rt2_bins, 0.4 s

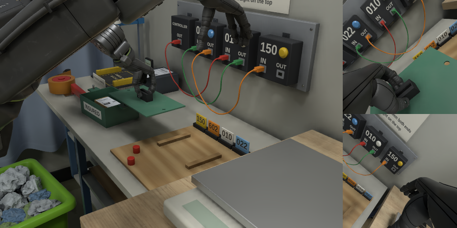R 543 -168 345, 0 0 -100, 100 0 0, 81, tips 13 -10 103, 18 89 104, 3 90 105, -11 90 102, -24 88 86. L 524 153 135, 0 -1 -100, -100 -8 0, 16, tips 12 -26 104, 20 -54 105, 6 -54 105, -8 -35 47, -18 -35 43. Base. Camera 75 -754 512, 47 79 -40, 86 -52 -1

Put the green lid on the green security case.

0 128 128 128 128 128 128 0 128 128 128 128 128 128 128 128 128 128 128 128 128 128 128 111 202 137 127 128 137 251 128 128 128 128 128 128 128 128 128 128 128 128 128 128 128 128 128 128
